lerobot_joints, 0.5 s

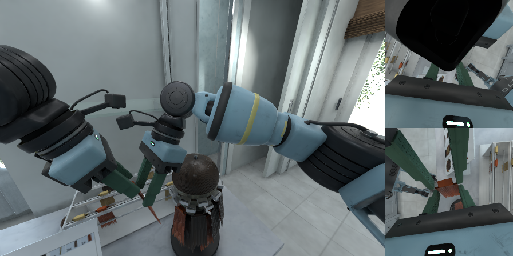R joints 133 10 -80 82 125 -85 -48, 434 81 372, -28 39 -88, 82 57 0, 46. L joints 143 45 -77 120 109 -81 -154, 419 104 411, 27 -38 -88, -82 -57 0, 39. Torso joints 392. Base. Camera 212 -7 597, 94 -7 -34, -7 -100 0
{"right_j1.pos": 132.7, "right_j2.pos": 9.8, "right_j3.pos": -79.9, "right_j4.pos": 81.9, "right_j5.pos": 124.8, "right_j6.pos": -85.1, "right_j7.pos": -47.9, "right_grip.pos": 41, "left_j1.pos": 142.5, "left_j2.pos": 45.2, "left_j3.pos": -77.3, "left_j4.pos": 120.3, "left_j5.pos": 109.1, "left_j6.pos": -80.7, "left_j7.pos": -154.4, "left_grip.pos": 35, "t1.pos": 392.3, "forward.pos": 0.0, "left.pos": 0.0, "turn_left.pos": 0.0}

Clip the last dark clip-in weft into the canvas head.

{"right_j1.pos": 130.5, "right_j2.pos": 20.8, "right_j3.pos": -81.7, "right_j4.pos": 94.2, "right_j5.pos": 121.4, "right_j6.pos": -78.4, "right_j7.pos": -38.7, "right_grip.pos": 31, "left_j1.pos": 145.7, "left_j2.pos": 51.2, "left_j3.pos": -78.2, "left_j4.pos": 119.8, "left_j5.pos": 109.3, "left_j6.pos": -82.6, "left_j7.pos": -151.9, "left_grip.pos": 35, "t1.pos": 391.8, "forward.pos": 0.0, "left.pos": 0.1, "turn_left.pos": 0.0}
